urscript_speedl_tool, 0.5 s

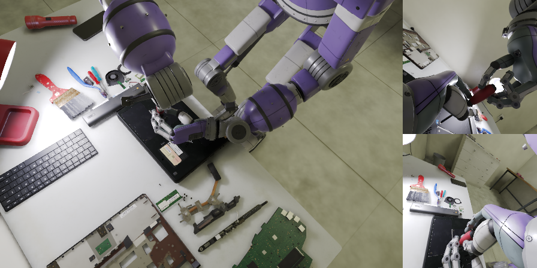R -60 630 410, -1 100 -4, -17 4 98, 17, tips 15 32 123, 23 63 125, 6 64 124, -10 40 65. L -67 681 410, -80 2 60, 60 5 80, 10, tips 16 -30 125, 21 -54 126, 4 -55 125, -10 -35 99. Base. Camera 788, 7 89 45, 100 -8 0

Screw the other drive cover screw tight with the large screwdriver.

speedl(in_tool([0.000, -0.001, 0.007, 0.00, 0.00, 0.04]), a=5) # right
rq_move(255) # right
set_thumb([0.004, 0.028, -0.013]) # right
set_index([-0.001, -0.018, -0.007]) # right
set_middle([-0.001, -0.019, -0.008]) # right
set_ring([0.000, 0.000, -0.005]) # right
speedl(in_tool([0.000, 0.000, 0.000, 0.00, 0.00, 0.00]), a=5) # left
rq_move(230) # left
set_thumb([0.000, 0.000, 0.000]) # left
set_index([0.000, 0.000, 0.000]) # left
set_middle([0.000, 0.000, 0.000]) # left
set_ring([0.000, 0.000, 0.000]) # left
set_base([0.000, 0.000, 0.000])
